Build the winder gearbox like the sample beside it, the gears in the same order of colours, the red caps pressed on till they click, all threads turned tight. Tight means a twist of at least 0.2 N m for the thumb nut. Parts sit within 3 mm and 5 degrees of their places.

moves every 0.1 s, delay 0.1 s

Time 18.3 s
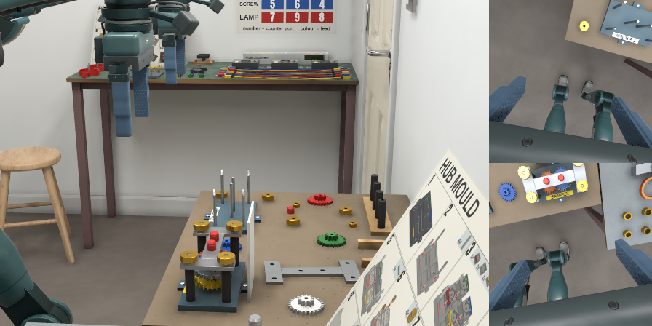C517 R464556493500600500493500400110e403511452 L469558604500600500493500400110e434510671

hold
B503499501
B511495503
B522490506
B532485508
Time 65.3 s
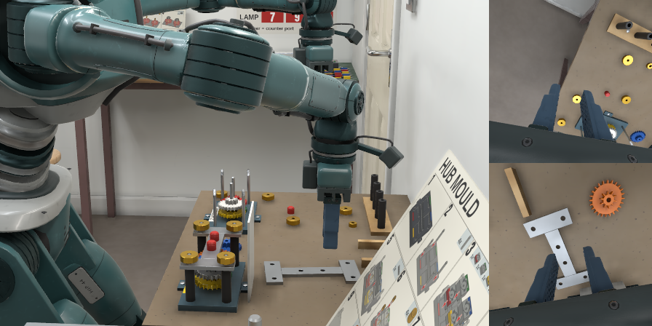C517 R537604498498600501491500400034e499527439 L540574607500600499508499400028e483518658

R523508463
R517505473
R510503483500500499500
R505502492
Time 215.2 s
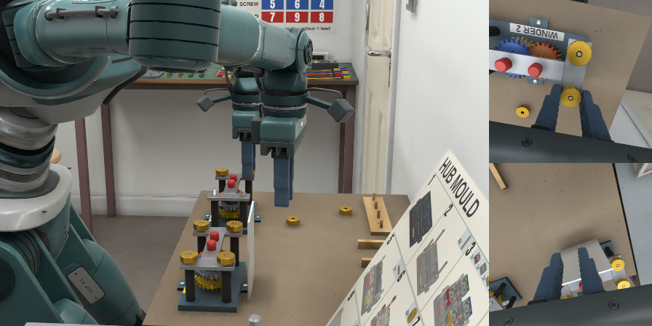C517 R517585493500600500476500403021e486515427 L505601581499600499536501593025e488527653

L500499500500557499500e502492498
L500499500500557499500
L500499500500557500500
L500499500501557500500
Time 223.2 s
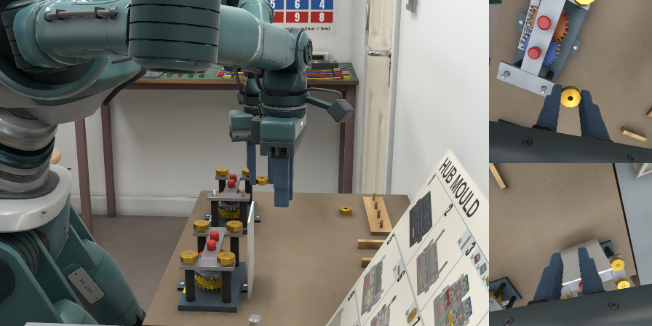C517 R517585493500600500476500403021e486515427 L508595553500600500596500529023e504519626

L481497493500463501500
L488506496499479501500e501503497
L495511499500493500500e501504498
L499508500e501502497
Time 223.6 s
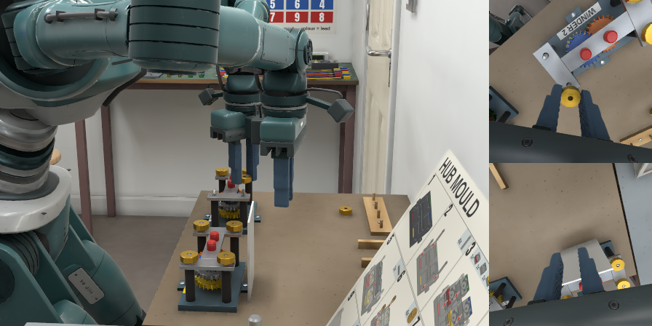C517 R517585493500600500476500403021e486515427 L502596552499600500580501560023e504519624

hold
hold
hold
hold
L500502500
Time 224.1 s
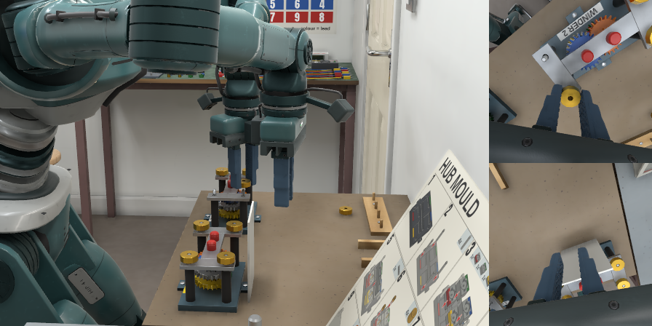C517 R517585493500600500476500403021e486515427 L502597552500600500580500560023e505520624

L500504499
L500505499
L500505500
L500506500
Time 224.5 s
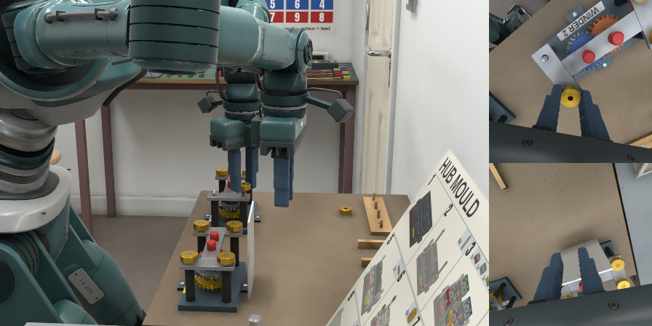C517 R517585493500600500476500403021e486515427 L502599551500600500580500560023e505521623

L500505500
hold
hold
L500500500500522500500
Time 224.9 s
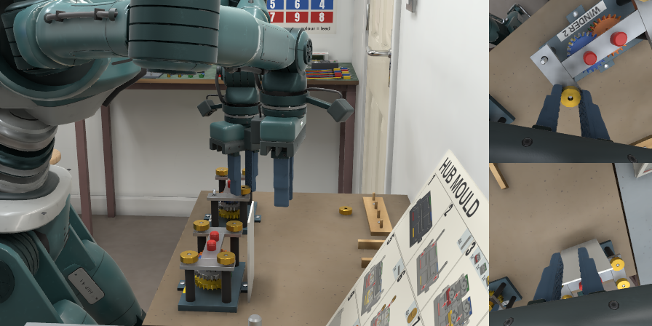C517 R517585493500600500476500403021e486515427 L502600551499600500580500560023e505522623

L501500500500545500500
L501500500500553500500
L501500500500553500500
L501500500500553500500
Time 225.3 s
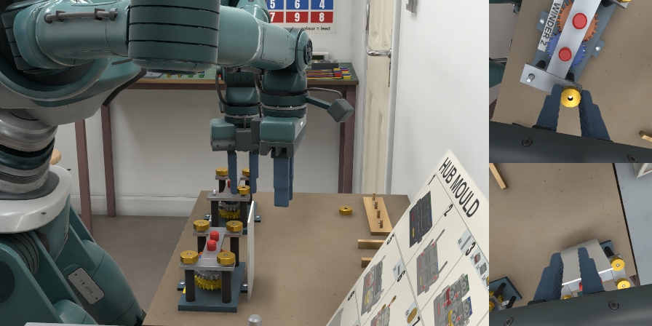C517 R517585493500600500476500403021e486515427 L502600551500600500600500491023e505521623

L501500500500553500500e500495500
L501500500500553500500
L501500500500553500500
L501500500500553500500e500494498
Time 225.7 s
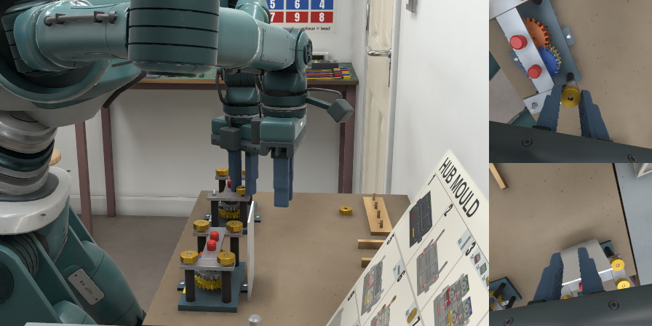C517 R517585493500600500476500403021e486516427 L502600551500600500562500421023e505519622

L501500500500553500500
L501500500500553500500
L500500500500553500500
L500500500500554499500e501495497
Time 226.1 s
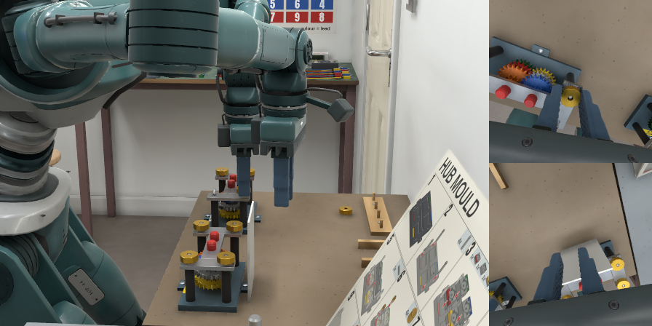C517 R517585493500600500476500403021e486516427 L502600551499600500495499400023e505518622

L500500500500553499500
L500500500500553500500
L500500500501553500500
L500500500501553499500
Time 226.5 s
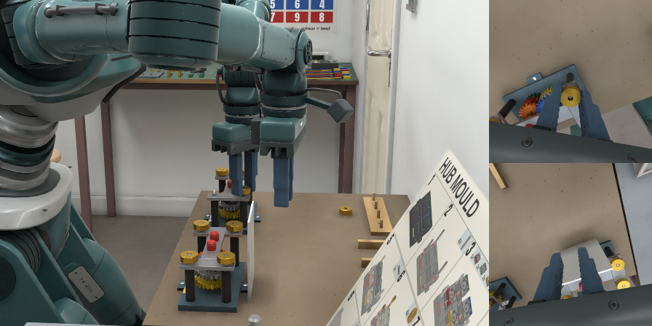C517 R517585493500600500476500403021e487514427 L502600551499600500418499443023e505516621

L500500500500551499500
L500500500500537499500
L500500500500520500510
L500500500500508500500
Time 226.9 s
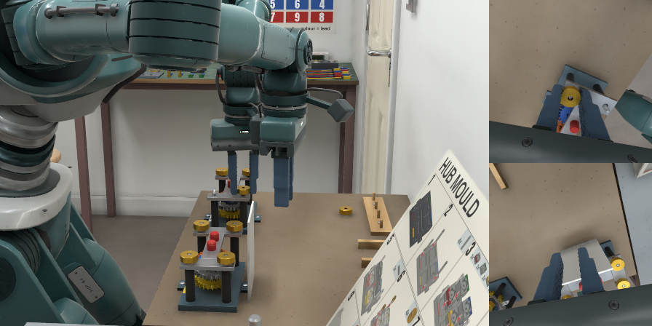C517 R517585493500600500476500403021e487514427 L502600551499600499400499495026e505515621

L500500500500502499500
hold
L500500500500496500500
L500500500500475500500
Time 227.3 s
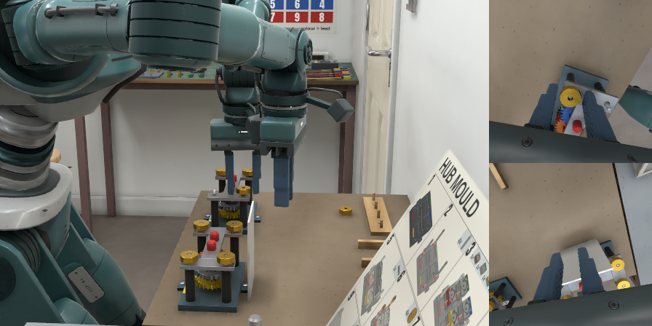C517 R517585493500600500476500403021e487514427 L502600551500600499400500495033e505515621

L500500500500453500500
L500500501500443500500e499501500
L500500501500441501500
L500499500500442501500
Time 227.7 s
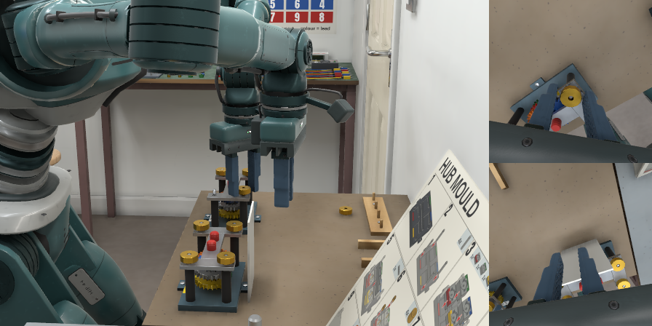C517 R517585493500600500476500403021e486516427 L502601551500600500434500425033e505517621

L500499500500442500500
L500501500500442500500
L500500500499441500500e500501502
L500500500499442500500
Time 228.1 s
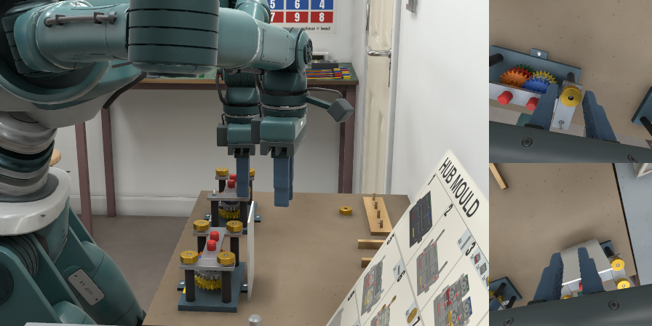C517 R517585493500600500476500403021e486516427 L502600551499600500506500400033e505518622

L500501500500442500500
L500501500500441500500
L500500500500441500500
L500500500500442500500e500502501
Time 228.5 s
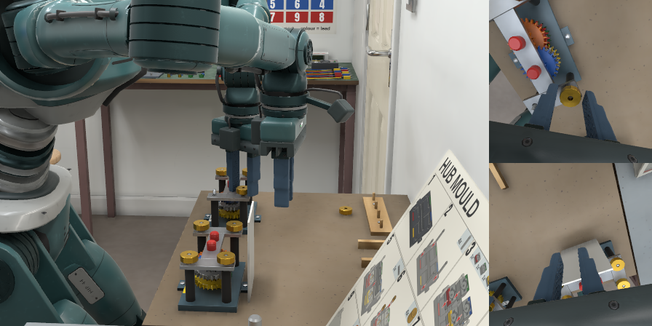C517 R517585493500600500476500403021e486515427 L502601551499600500588500452033e505520623

L501500500500442500500
L500500500500442500500
L500500500500441500500
L500500500500441500500e500504502
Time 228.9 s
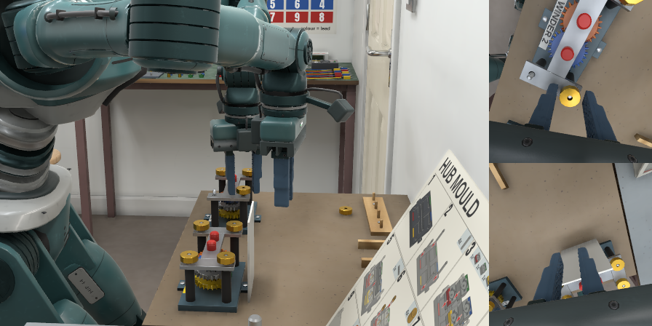C517 R517585493500600500476500403021e486515427 L502600551499600500592501539033e505522623

L500500500500442500500
L500500500500442500500
L500500500500442500500e500502500
L500500500500442500500
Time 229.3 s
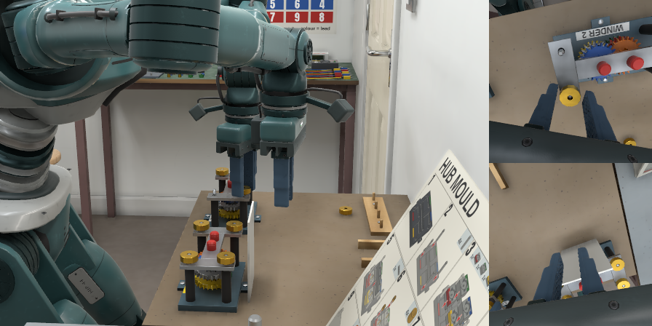C517 R517585493500600500476500403021e486515427 L502600551499600500528500596033e505524624

L499500500500441500500
L499500500500441500500
L500500500500442499500
L500500500500442500500
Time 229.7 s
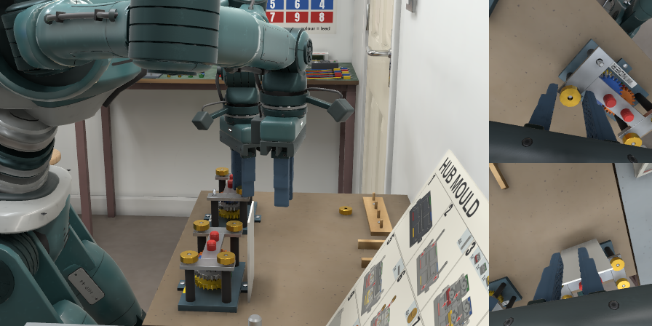C517 R517585493500600500476500403021e486515427 L502600551500600500443500582033e504527625

L500500500500445500467e499506501
L501500500500466500500
hold
hold
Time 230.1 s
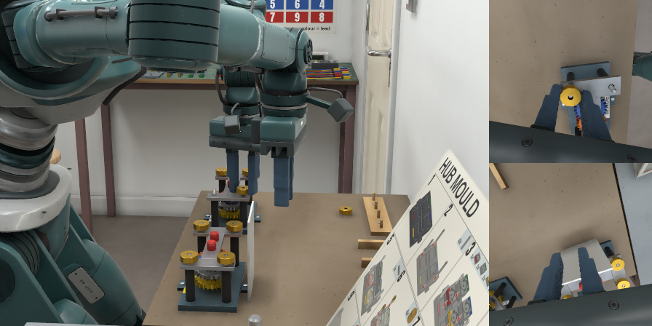C517 R517585493500600500476500403021e486515427 L502600551500600500409500542025e504529625

L500501500500500500500
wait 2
L500501500500525500500
L500501500500549500500
L500501500500557500500e501492499
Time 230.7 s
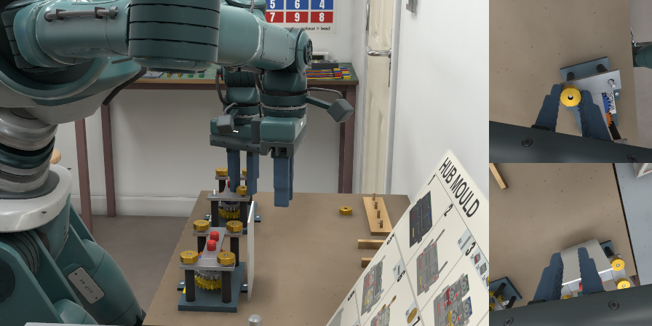C517 R517585493500600500476500403021e486515427 L502600551500600500430500572025e504528625

L500500500500557500500
L500500500500557500500
L500500500500557500500
L500500500500558500500
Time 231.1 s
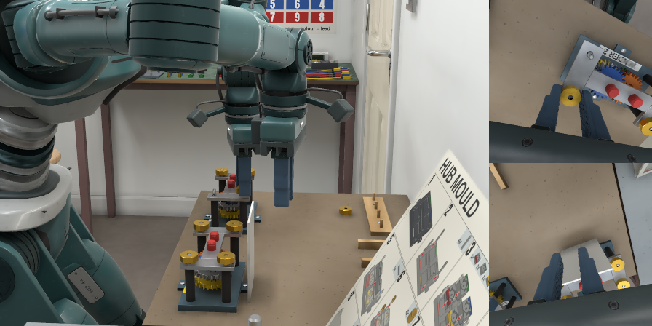C517 R517585493500600500476500403021e486515427 L502600551499600499500501600025e504525624

L500500500500558500500e501493498
L500500500500557499500
L500500501500557499500
L500500501501558500500
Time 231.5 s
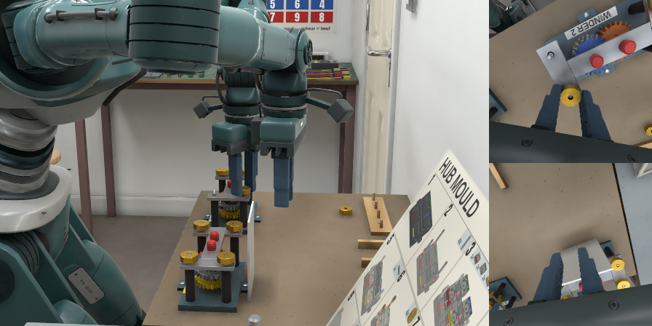C517 R517585493500600500476500403021e486515427 L502600551500600499583501555025e505522624

L500500501501558500500e501492495
L500500501500557500500
L500500501500557499500
L500500501500558499500
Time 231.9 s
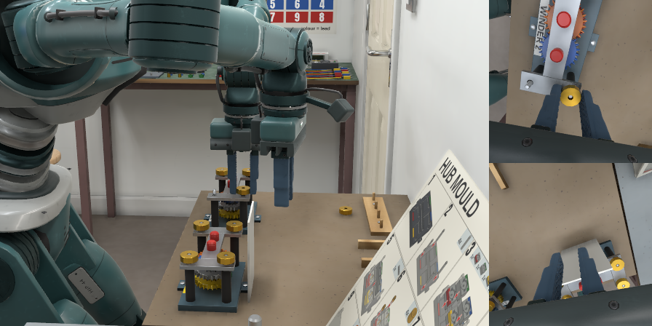C517 R517585493500600500476500403021e486515427 L502600551499600499598501482025e505520623

L500500500501558500500
L500500500501558500500
L501500500500557500500
L501500500500557500500e500494498
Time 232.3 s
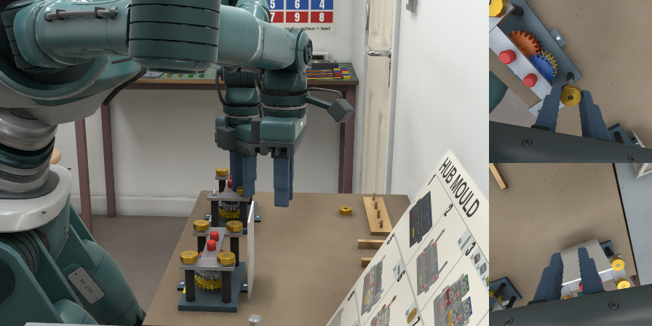C517 R517585493500600500476500403021e486515427 L502601551499600500538500408025e505519622

L501500500500557499500
L501500500500558499500
L501500500500558500500
L501500500500558500500
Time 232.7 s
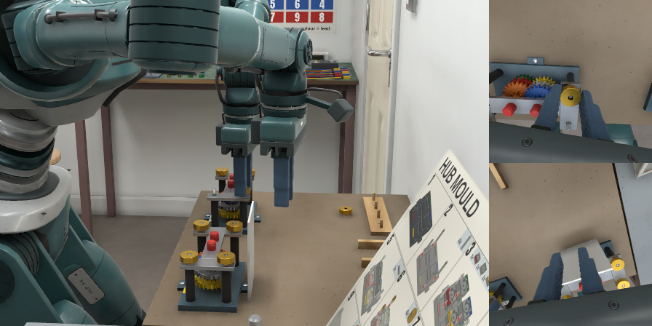C517 R517585493500600500476500403021e486515427 L502601551499600500463499407025e505517622

L501500500500557499500
L500500500500557499500e500495498
L500500500500554499500
L500500500501539500500
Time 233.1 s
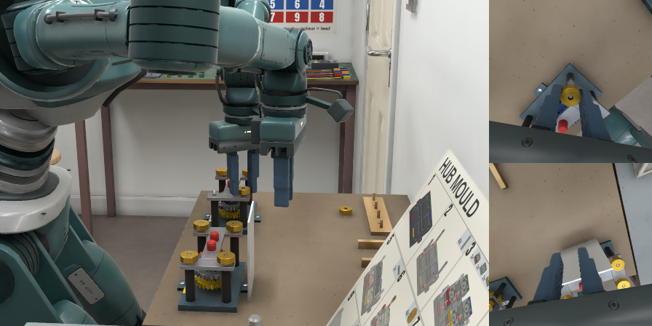C517 R517585493500600500476500403021e486515427 L502601551500600499403499477025e505516621

L500500500501521500510
L500500500500509500508
hold
hold
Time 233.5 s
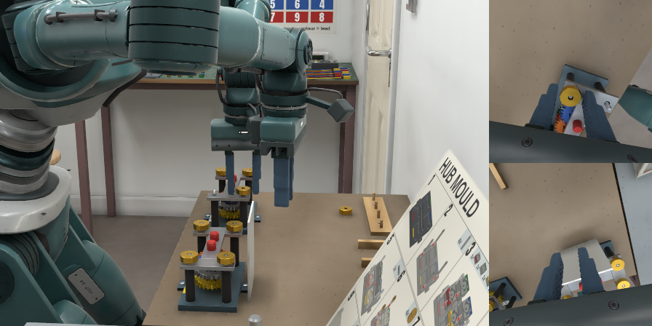C517 R517585493500600500476500403021e486515427 L502601551499600500400499497033e505516621

L500500500500496500500
L500500500500475500500
L500500500500453500500e500500501
L500500500500444500500
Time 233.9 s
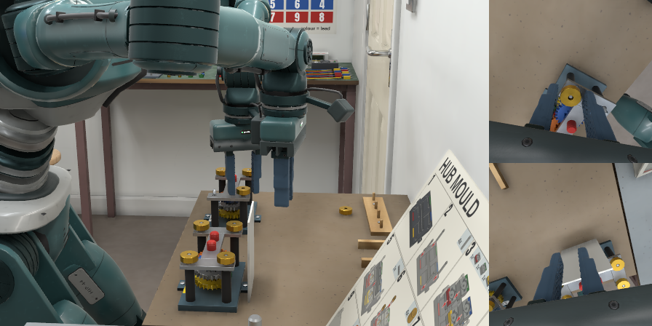C517 R517585493500600500476500403021e486515427 L502601551499600500404499471033e505516621

L500500500500442500500
L500500500500442500500
L500500500500442500500e500501501
L500500500500442500500
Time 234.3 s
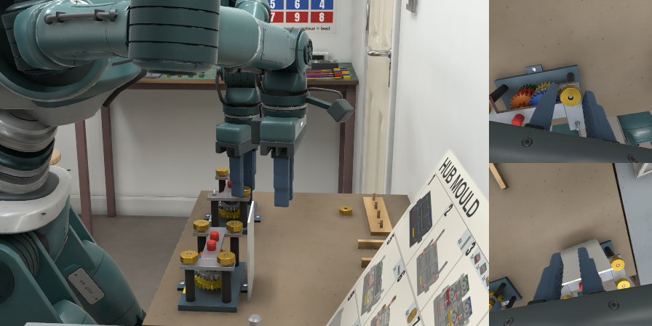C517 R517585493500600500476500403021e486515427 L502601551500600500472500404033e505517621

L500500500500442500500
L500501500499442500500
L500500500499442500500
L500500500500442500500e500502502
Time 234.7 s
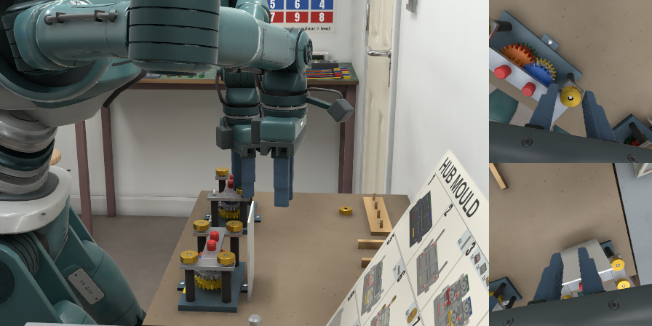C517 R517585493500600500476500403021e486515427 L502601551500600500547500412033e505519622

L500500500500441500500
L500500500500441500500
L500500500500442500500e500503501
L501500500500442500500
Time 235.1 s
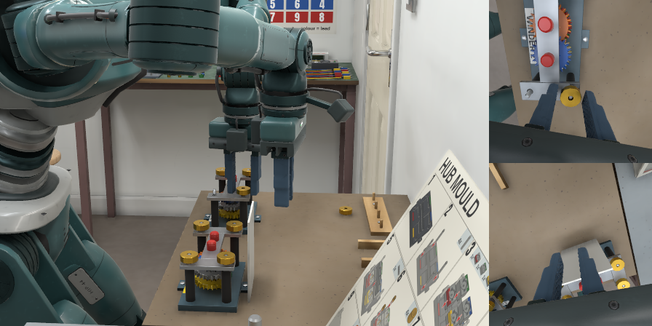C517 R517585493500600500476500403021e486515427 L502601551500600500600500493033e505521623

L500500500499442500500
L500500500499442500500
L500501500500442500500e500503500
L500500500500442500500
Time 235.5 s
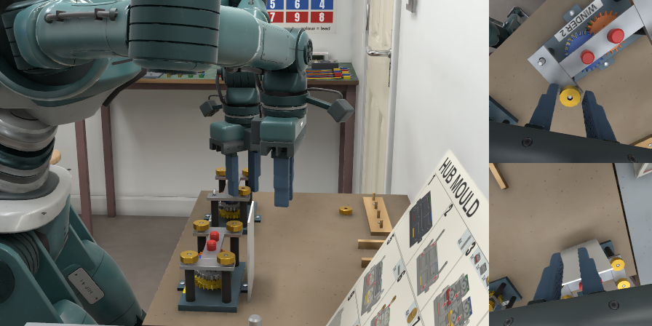C517 R517585493500600500476500403021e486515427 L502601551500600500568501573033e505523624

L500500500500442500500
L500500500500442500500
L500500500500442500500e500503500
L500500500500442500500
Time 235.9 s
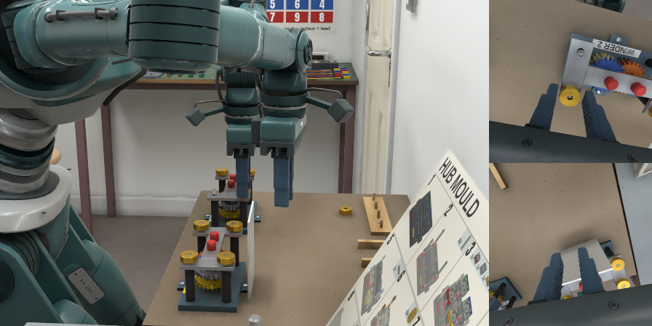C517 R517585493500600500476500403021e486515427 L502601551500600500498500600033e504525624

L500500500500442500500
L500500500500441500500
L500501500500446500467
L500500500500467500500
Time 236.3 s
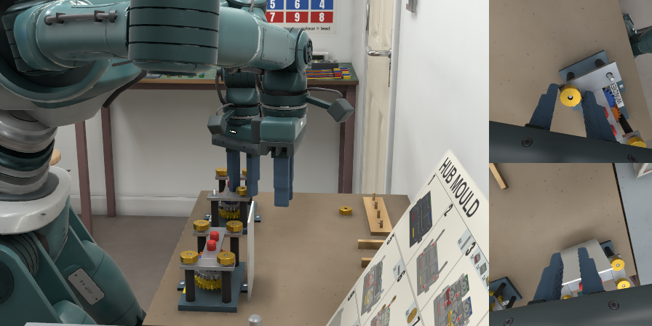C517 R517585493500600500476500403021e486515427 L502601551500600500421500562032e504528625

L500500501500488500500
L500500500
hold
hold
L500500500500525500500e501493499
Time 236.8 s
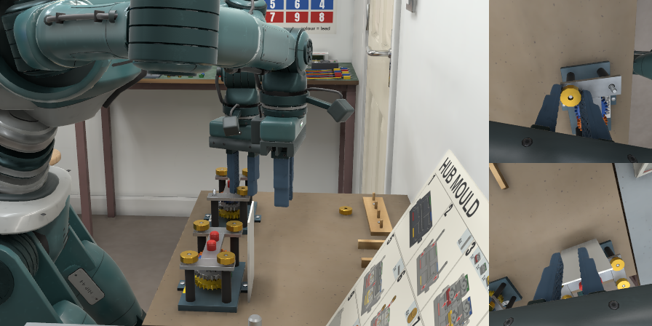C517 R517585493500600500476500403021e486515427 L502601551500600500411500545025e504529625

L500500500500549500500
L500500500500557500500
L500500500500557500500
L500500500500558500500
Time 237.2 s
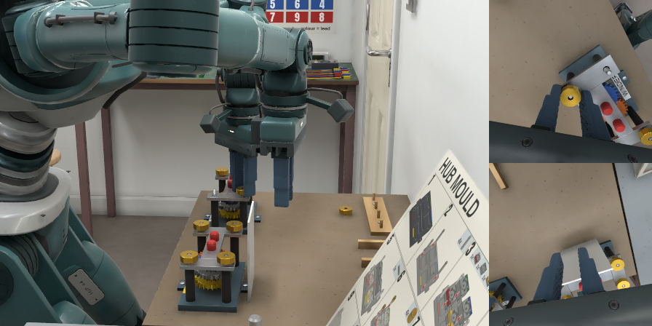C517 R517585493500600500476500403021e486516427 L502601551500600500450500587025e504527624

L500500500500558500500e501490497
L500500500500557500500
L500500500500557500500
L500500501500557500500
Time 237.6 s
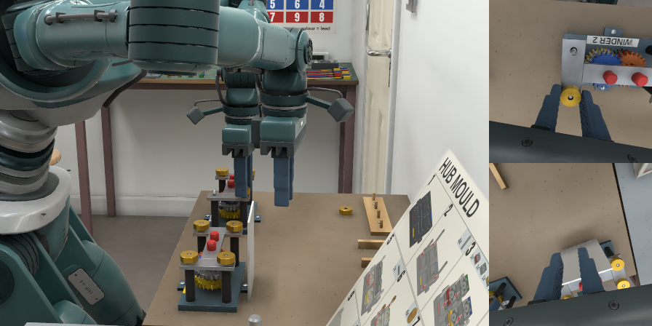C517 R517585493500600500476500403021e486515427 L502601551499600499545501589025e505523624

L500500501500558500500
L500500501501558499500
L500500501500557499500
L500500501500558500500e501492497
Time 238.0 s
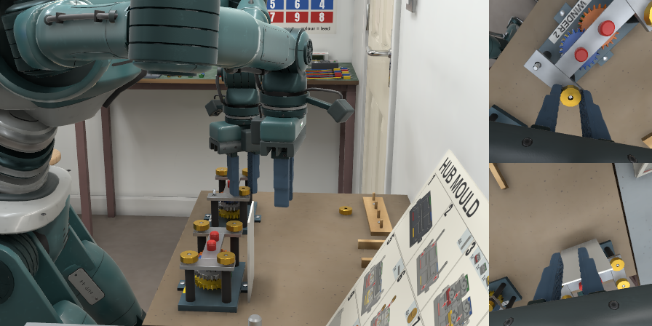C517 R517585493500600500476500403021e486515427 L502601551499600500595501532025e505522623

Re501499501 L500500501501558500500
L500500501501557499500
L500500501500557500500
L500500501500558500500
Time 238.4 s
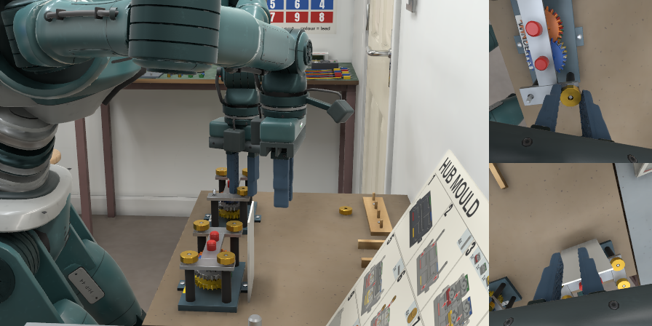C517 R517585493500600500476500403021e486515427 L502601551500600500585500448025e505520622

L501500500500557499500
L501500500500557499500
L501500500500557499500e500494498
L501500500500558499500
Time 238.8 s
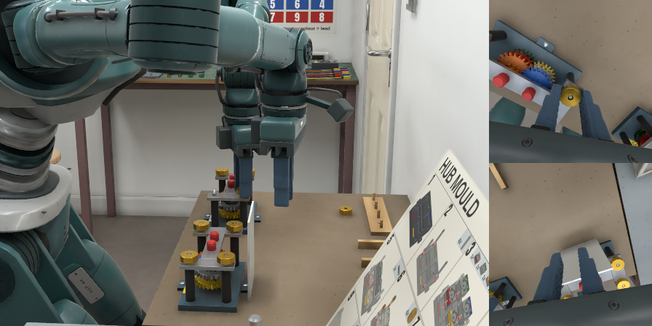C517 R517585493500600500476500403021e486515427 L502601551499600499514500401025e505518622

L501500500501558499500
L501500500501558500500
L501500500500558500500
L501500500500557499500e500494498
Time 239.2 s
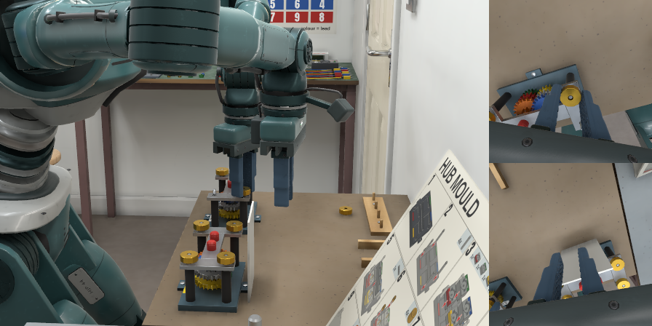C517 R517585493500600500476500403021e486515427 L502601551499600500432499426025e505517621

L501500500500554499500
L500500499500538499500e500493496
L500499499500520499510e500476486
L500499499500508499508
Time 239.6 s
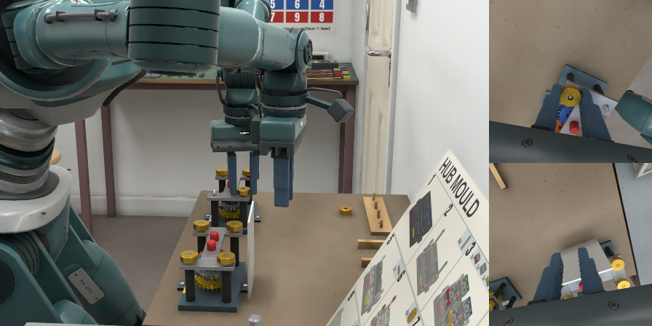C517 R517585493500600500476499403021e486515427 L502601551499600499400499495026e505511618

L500500500500498499500
L500501501500476500500
L500500501500454501500
L500500500500444501500
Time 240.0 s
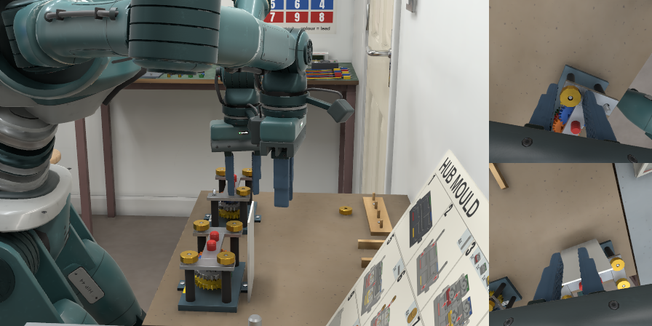C517 R517585493500600500476500403021e486515427 L502601551500600500403500475033e505510618

L500500500500441500500
L500500500500441500500e500500500
L500500500499442500500
L500500500499442500500
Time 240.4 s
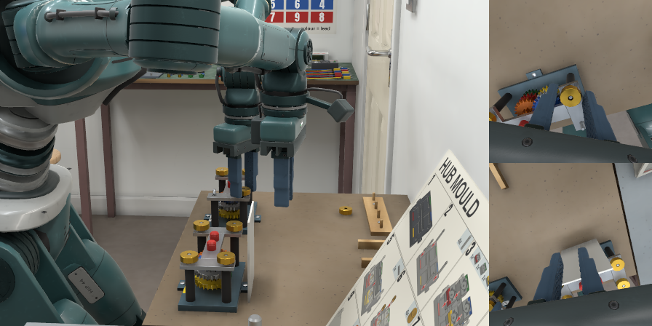C517 R517585493500600500476500403021e486515427 L502601551500600500449500414033e505511618

L500500500500441500500e500499499
L500500500500442500500
L500500499500442500500
L500500500499442500500e500500501
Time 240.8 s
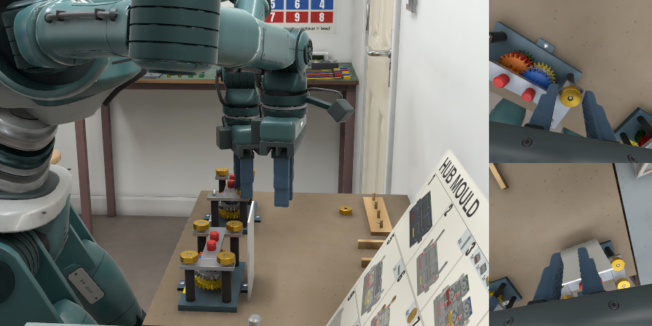C517 R517585493500600500476500403021e486515427 L502601551500600500545500411033e505511618

L500500500499441500500
L500500500500441500500
L500500500500442501500e500501500
L500500500499442500500
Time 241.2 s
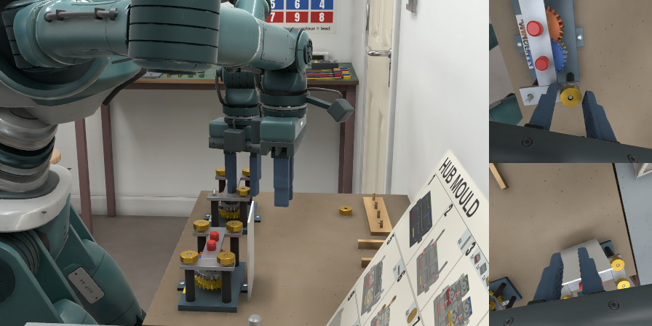C517 R517585493500600500476500403021e486515427 L502601551500600500598500480033e505511618

L500500500500442500500e500499500
L500500500500442500500
L500500500500441500500
L500500500500442500500e500500501
